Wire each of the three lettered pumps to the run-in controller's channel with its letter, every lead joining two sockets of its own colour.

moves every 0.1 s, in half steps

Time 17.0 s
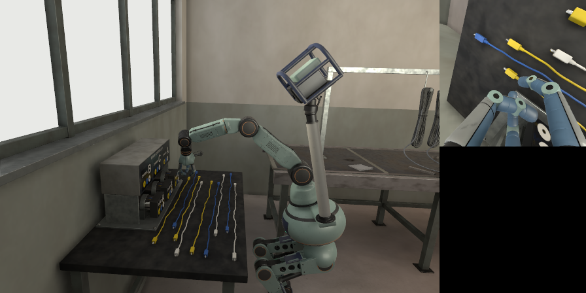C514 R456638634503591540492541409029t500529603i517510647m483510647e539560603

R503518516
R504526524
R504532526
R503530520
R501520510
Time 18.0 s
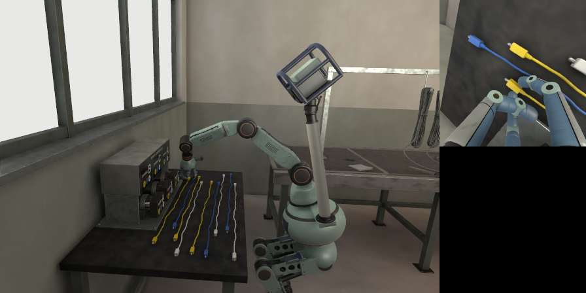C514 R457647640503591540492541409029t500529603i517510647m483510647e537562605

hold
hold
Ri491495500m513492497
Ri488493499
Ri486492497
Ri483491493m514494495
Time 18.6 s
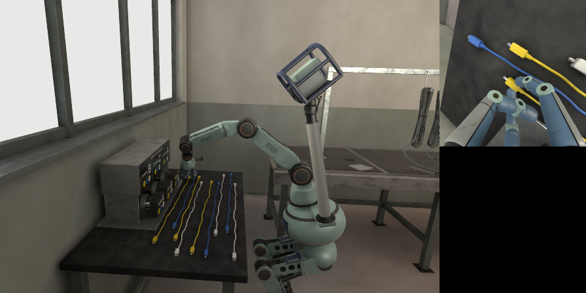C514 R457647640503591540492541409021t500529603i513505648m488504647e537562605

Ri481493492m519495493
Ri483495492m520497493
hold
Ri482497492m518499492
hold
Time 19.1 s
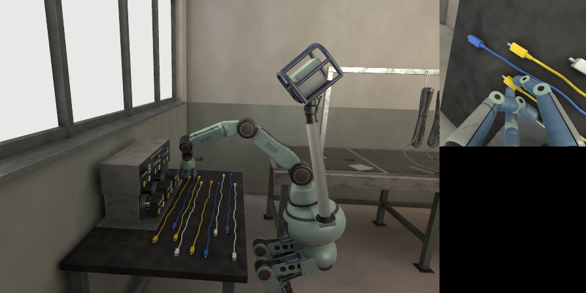C514 R457647640503591540492541409019t500529603i513502649m489501648e537562605

hold
R500494500
R500484498
R504468494500494500500
R507454488500488500500
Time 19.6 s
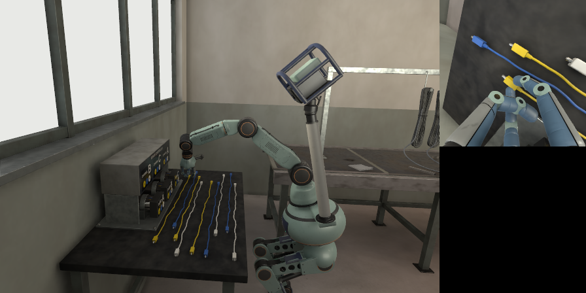C514 R458644640503591540494541409019t500529603i513502649m489501648e539561605

R511440477500478500500
R512430469502472500500
R515424459502468500500
R519424453502466500500
R523428446500464500500
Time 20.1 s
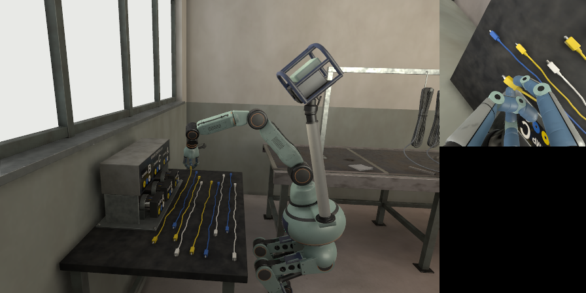C514 R461625631492591541517542411019t500529603i513502649m489501648e551548601

R522434442500464500500
R520442437500464500500
R518452431502464500500
R515468423502464500500
R513484417500464500500
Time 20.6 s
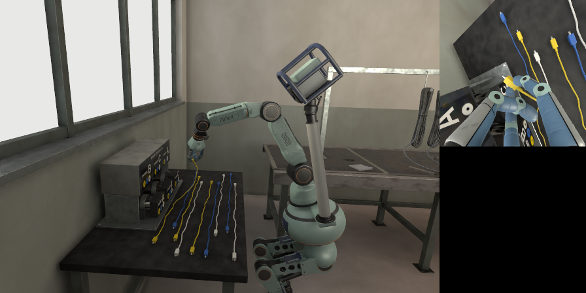C514 R466611613478590537546543422019t500529602i513502649m489501648e565538597

R508498413500464500500
R506506411500464500500
R504510408500464500500
R504514410500464500500
R498522414500464500500
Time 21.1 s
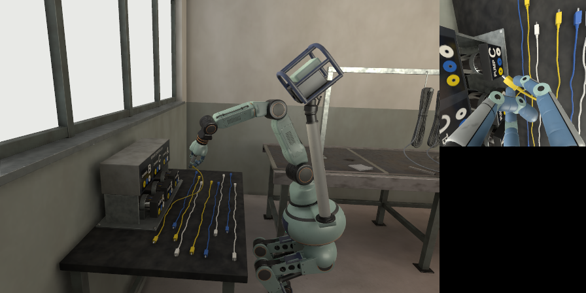C514 R467612588467590528569544443019t500529603i513502649m489501648e569536593

R493532418498464500500
R487540421498464502500
R485546421500464502500
R485548423500464500500
R483550427500464500500
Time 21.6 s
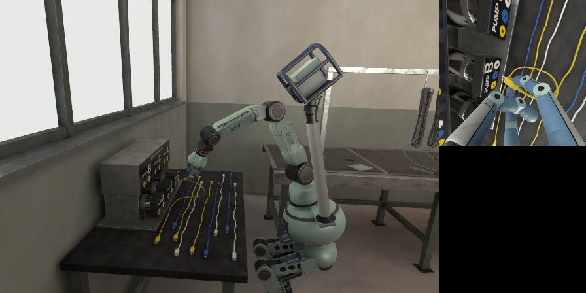C514 R464623566459590516584544469019t500529602i513502649m489501648e565539589

R478548437498466502500
R475548452498468502500
R472544470500474502500
R469536484500480502500
R472524494498486500500
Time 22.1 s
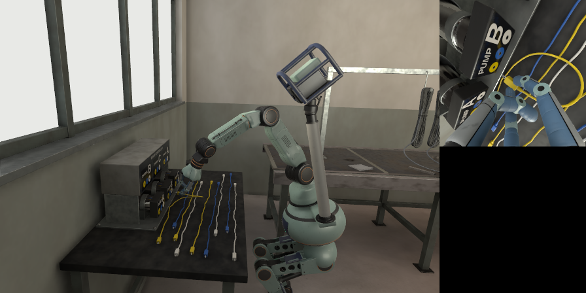C514 R457635554456589505589545492019t500529603i513502649m489501648e557544584

R476514502498492500500
R482506503
R488502501
hold
hold
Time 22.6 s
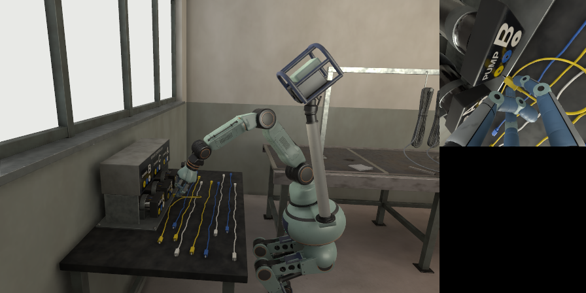C514 R452637554455589502589545495019t500529602i513502649m489501648e554547584

hold
hold
hold
R494502500500498498500
R488504503500496496500
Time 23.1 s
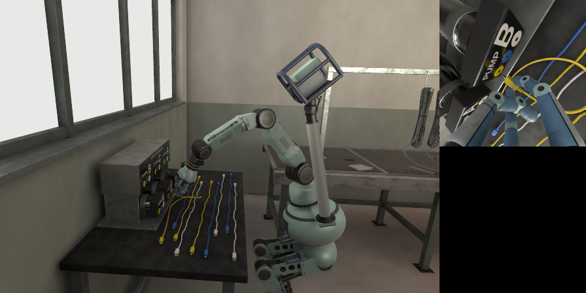C514 R452637554456590502590544495019t500529603i513502649m489501648e554547584

R486504503
R486502503502498498500
R486498501
R484498501
R484498501
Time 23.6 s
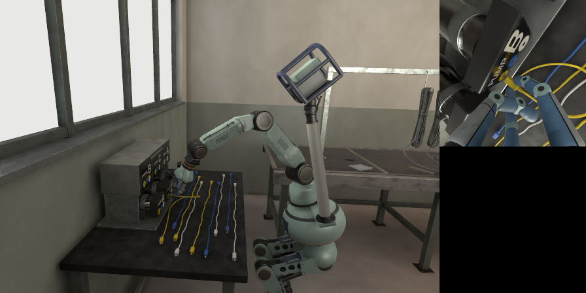C514 R448638555458591502591542497019t500529602i513503649m490502648e551549583

R486498501
R490500501
hold
R498504500
R502504500
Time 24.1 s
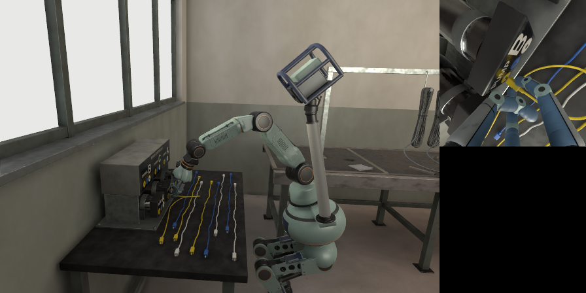C514 R447638555458591502591542497020t500529603i513505650m489504649e550550583

R502502500
hold
hold
Ri502501500m497502500
Ri504502500m489506500
Ri504503500m489507499
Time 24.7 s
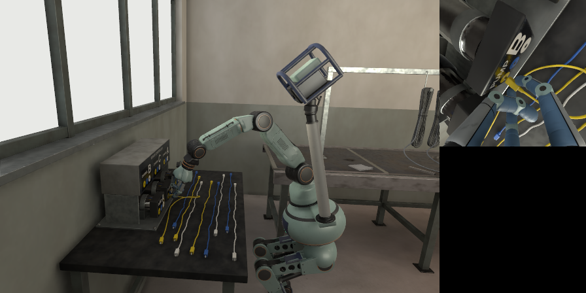C514 R447638555457590502590543497025t500529602i515505649m484506648e550550583

Rm489507500
Ri501502499m499502500
Ri500502498m503500499
Rm505499499
Ri500502499m504499499
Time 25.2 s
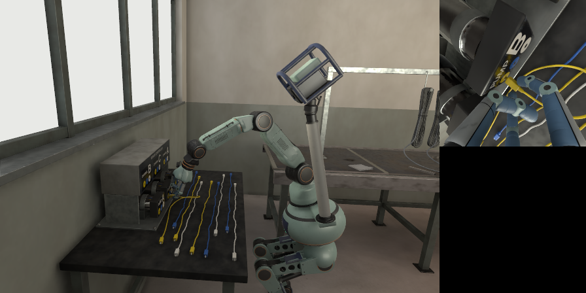C514 R448638555457590502590543497029t500529603i516508648m482510647e550550583

Ri500501499
Ri500501499
hold
hold
R506502500500502506500
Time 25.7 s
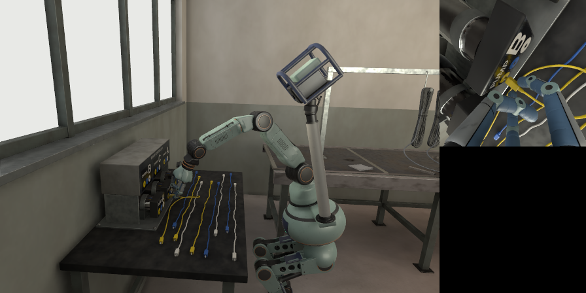C514 R448638555457590502590543497028t500529603i516509647m483509647e550550583

R512504501499502512500
R516506501499502516500
R518508503499504518500
R516508501501504514500
R510506499501502510500
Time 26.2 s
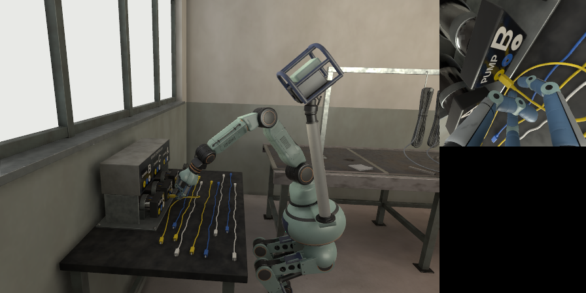C514 R451639555445584503583555495028t500529603i516509647m483509647e555545584

hold
hold
hold
Ri488493498m513493497
hold
hold
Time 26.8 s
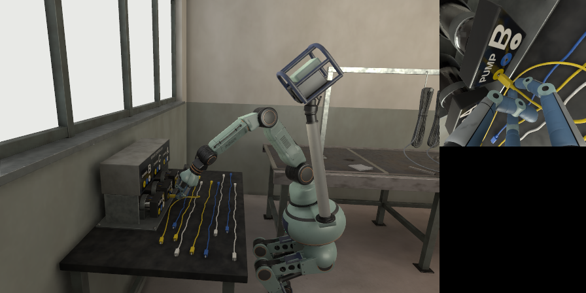C514 R452640555444583503583556494017t500529603i509505646m491505646e556545584

Ri493496498m508496498
R500500500i488495495m512494495
Ri484493491m516493492
Ri480492488m519492489
Ri477492485m521492485
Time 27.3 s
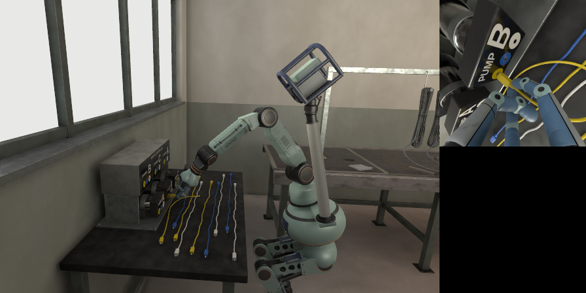C514 R452640555444583503583556494014t500529603i509502646m493502646e556545584

Rt500500499i476494484m522493485
Ri475496484m523495485
hold
hold
R494500500
R490502499
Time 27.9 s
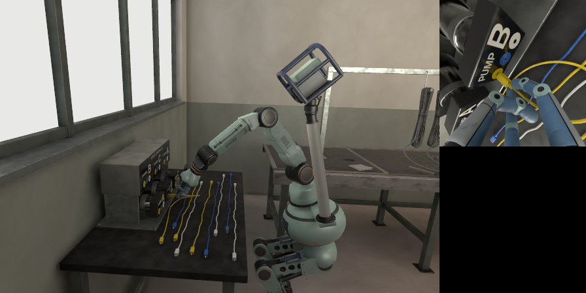C514 R452640555444583503583556494013t500529602i508501645m493501645e556545584

R486504499
R482504499
R478502499
R474498500
R474498502
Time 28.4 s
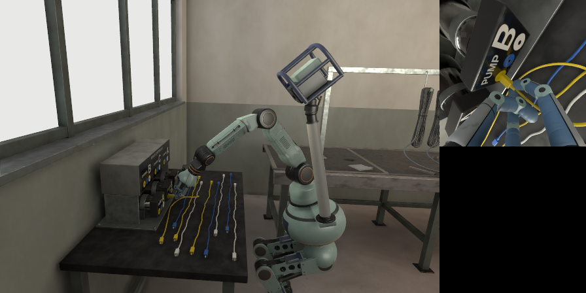C514 R449640555445583504583555494015t500529602i507506646m493506646e554547584

R476498502
R478498501500500500500
R482498501500498496500t500500501i495489496m503488497
R488500501497500488500i493482493m504481494
R492502501497500482500i490476489m506475491
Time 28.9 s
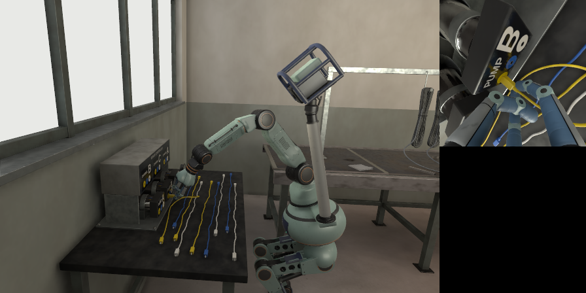C514 R448640555449586503586551494018t500529602i507509646m493508646e552548583

R494500500499500484500i489473486m510474488
R492498501499498488500i488474484m510474487
R490494501i486477483m512478486
R486492501
hold
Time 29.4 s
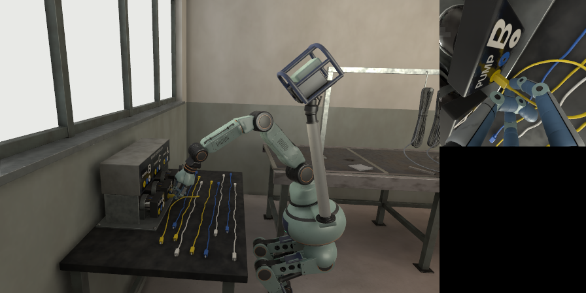C514 R451642555459591503591541495013t500529603i507497644m494497644e550550583

hold
Ri512507501m486508503
Ri510506500m489507501
Ri511506499m489505499
Ri512504498m487506500
Ri506505502m494505502
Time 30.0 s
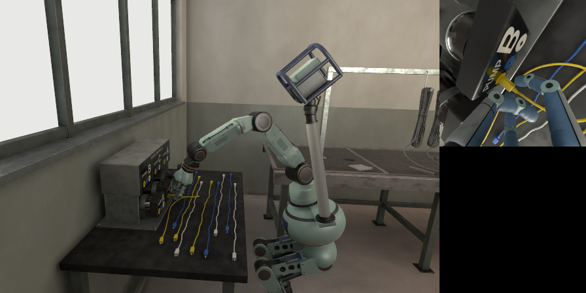C514 R448641555458591502590542494028t500529603i518503643m482503644e550550583

Ri500504503m500505503
Ri496503503
Ri495502502m505502501
Rm503501500
hold
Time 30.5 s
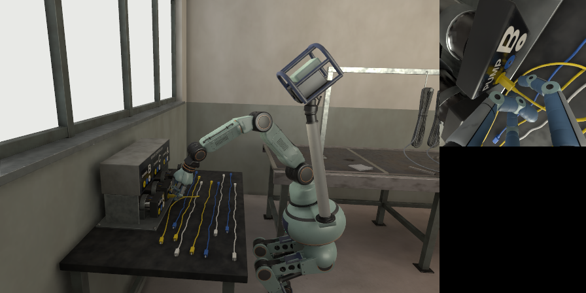C514 R448641555458591502590542494029t500529603i517509647m483509647e550550583

Ri499501500
hold
R500498500
R502494500
R506486500
R514476503500502500500
R521468509500504500500
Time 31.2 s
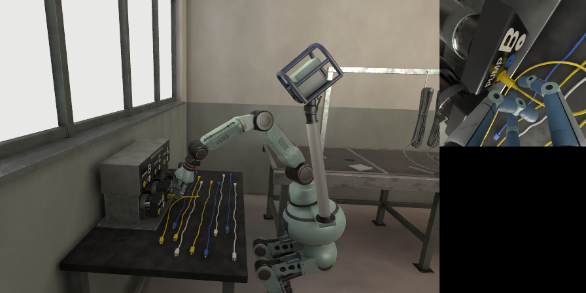C514 R450638555457590503590543494029t500529603i517510647m483509647e552548584

R528468522500510500500
R533474540500518498500
R540482562500528498500
R543490575500532500500
R543494581500534500500
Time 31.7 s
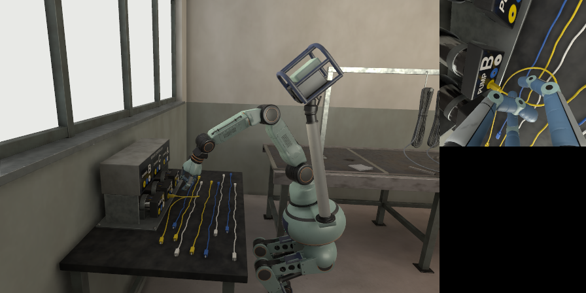C514 R459632568459590510587543477029t500529603i517510647m483509647e561541589

R544496583500536498500
R544496583500538498500
R542498585500538498500
R536498586502538498500
R528500588502536498500
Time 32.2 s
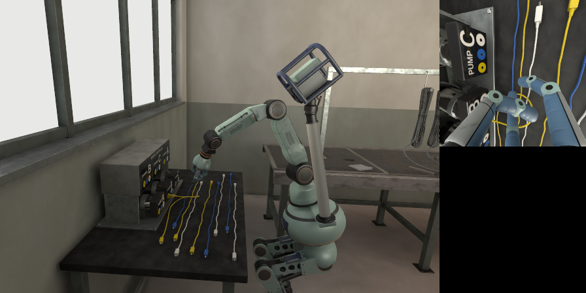C514 R471631591465591523575542448029t500529603i517510647m483509647e569536594

R516500589500536498500
R504502592500538498500
R492504595502538498500
R486506595502536500500
R486506595500536500500
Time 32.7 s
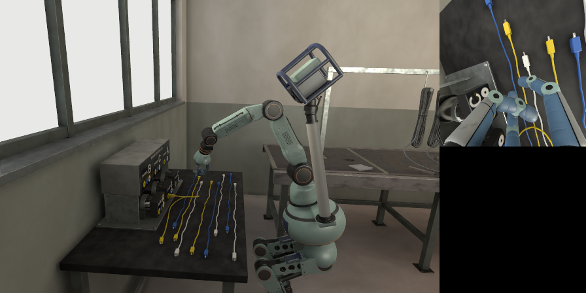C514 R472631617476591533553541426029t500529603i517510647m483509647e566538598

R488504597500538500500
R486504595500538500500
R486504595502538500500
R486504597502536500500
R488506595500536500500
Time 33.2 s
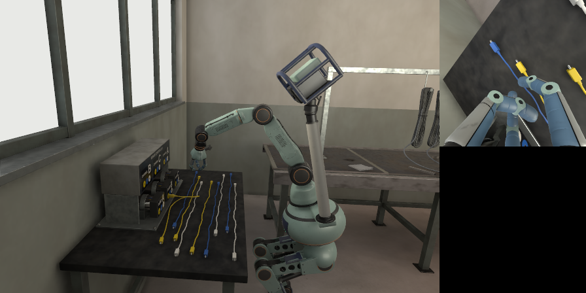C514 R469632643489591539525541412029t500529603i517510647m483509647e556544605

R488510587500536500500
R489514577502532500500
R492520557502528500500
R494524536500522500500
R497520516500514500500
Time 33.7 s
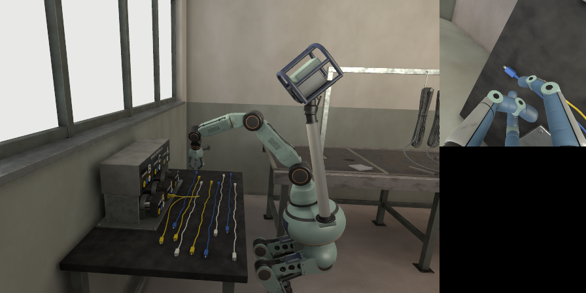C514 R466637661501592540499540408029t500529603i517510647m483509647e546554612

R500516506502508500500
hold
hold
hold
hold
hold
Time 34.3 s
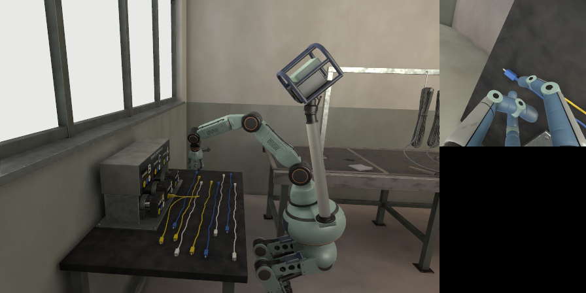C514 R467639662502591541496541409029t500529603i517510647m483509647e545555613

R499508508
R499516516
R500526524498502500500
R502530526
R501526520500500502500
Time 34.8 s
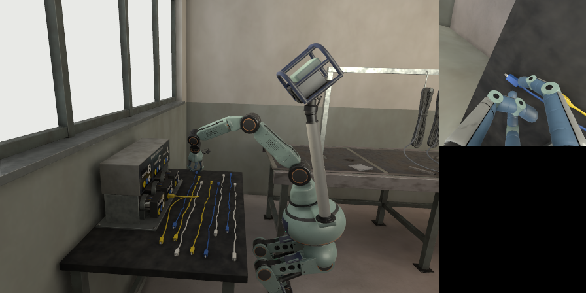C514 R467644666503592540495540408029t500529603i517510647m483509647e543558615

R501518510
R500512504
R500510502
hold
hold
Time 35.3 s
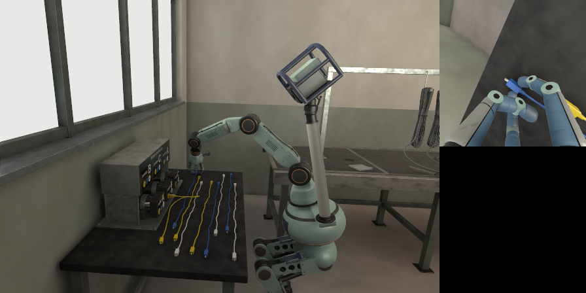C514 R467647668502592540495540409029t500529603i516509647m483509647e542558616

hold
hold
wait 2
Ri492495500m508496500
Ri487493497m513493497
Ri487492497
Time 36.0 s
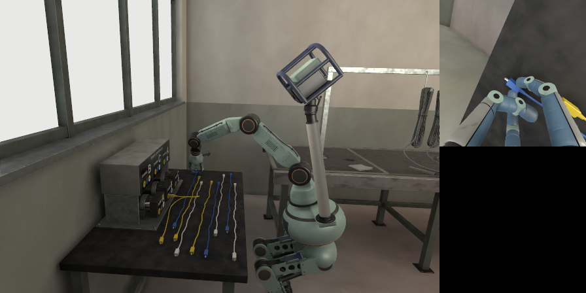C514 R467647668502592540495540409022t500529603i513507647m487507647e542558616

Ri485492495m514493495
Ri482493492m519493492
Ri482495492
Ri483497492m518496492
Ri482499492m518498492
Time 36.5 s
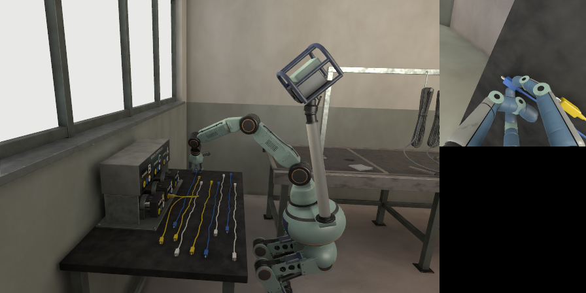C514 R467647668502592540495540409019t500529603i512501648m488501648e542558616

hold
hold
R500494500
R500484500500498500500
R502470494500492498500
R501456488500486498500
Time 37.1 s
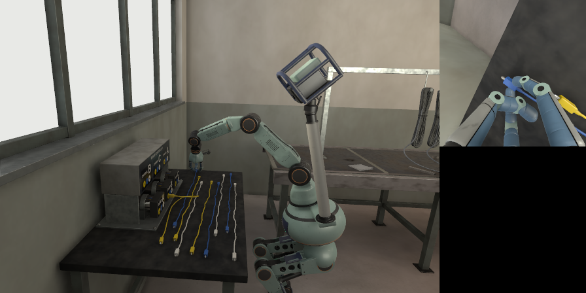C514 R467644667501592540497540408019t500529603i512501648m488502648e544557615

R503440480502478498500
R504432474502472498500
R506430466500466496500
R507430459500464496500
R507434451502464496500
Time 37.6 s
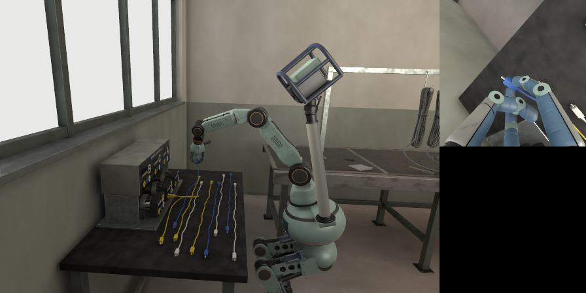C514 R468626659492591540523541412019t500529603i512501648m488502648e553547610

R507438447502464498500
R506442443502462498500
R506448441502462496500
R506462437502464496500
R506478431502464498500
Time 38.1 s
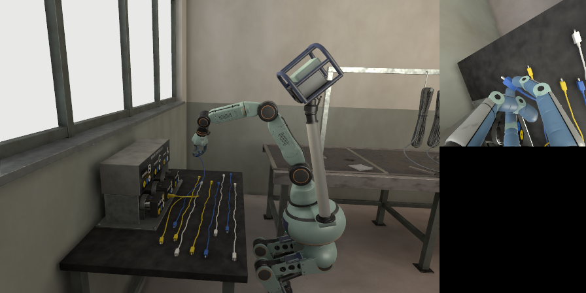C514 R469612644481591537553541426019t500529603i512501648m488502648e565539604

R505494426502464498500
R503508424502464498500
R497520426502464498500
R493528428502464498500
R490540433502464498500
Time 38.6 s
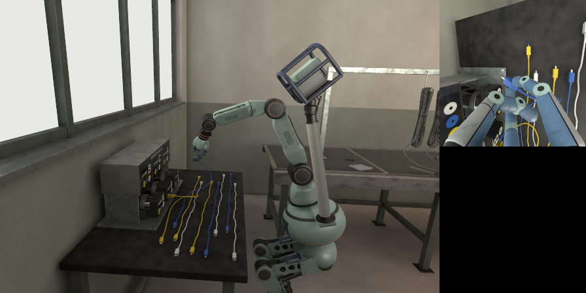C514 R469614624471590532575542449019t500529603i512501648m488502648e571535600

R488548435502464500500
R486552437504464500500
R484552441504464500500
R479554449502464500500
R477552459502464500500
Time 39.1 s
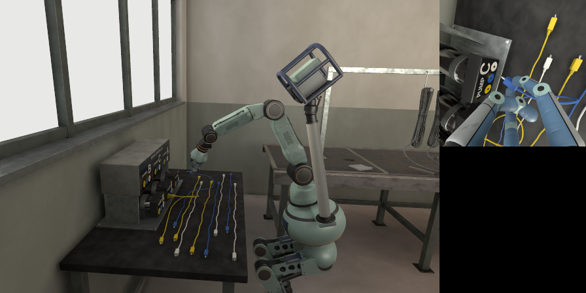C514 R464628607463590523588542479019t500529603i512501648m488502648e567537598

R474546472502470500500
R469538486502476500500
R470528496500484500500
R476516500500492502500
R482506501
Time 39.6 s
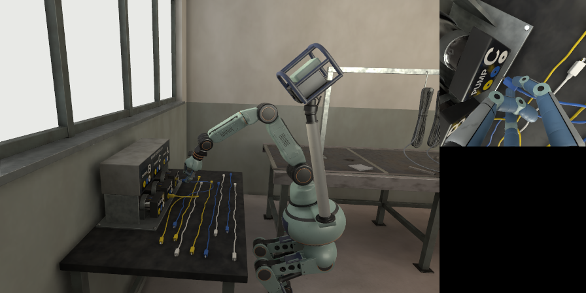C514 R456637603459589517591542497019t500529603i512501648m488502648e560541597

R488502501
hold
hold
hold
hold
hold
